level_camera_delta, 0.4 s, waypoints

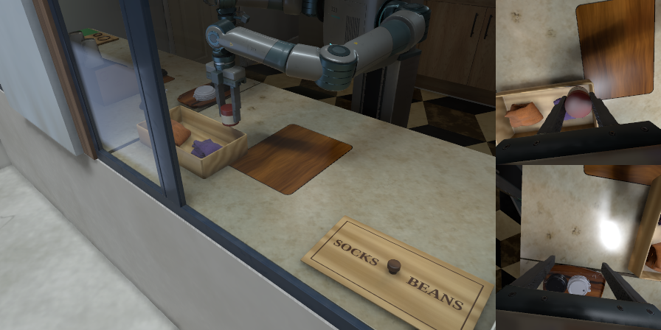R -97 562 1517, 0 100 0, -69 0 -72, 115. L -92 587 1157, 1 100 0, 72 -1 -69, 54. Base. Camera 726, -3 56 83, 100 6 0

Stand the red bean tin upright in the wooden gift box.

R500500500 L405508568500500501490 B500500500
